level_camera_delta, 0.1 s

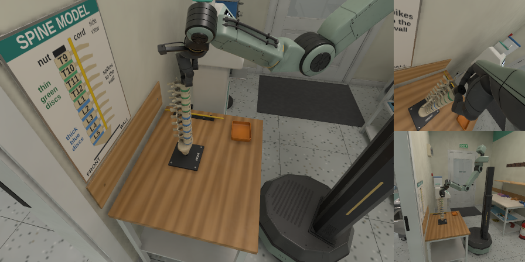R -42 409 654, -1 100 1, -24 -1 97, 10, tips 22 36 128, 24 76 131, 8 54 76, -13 52 68. Base. Camera 825, -1 71 71, 100 1 0

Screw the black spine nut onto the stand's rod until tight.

R499500500499467499501t500499500i500501500m500499501r500500500 B500500500
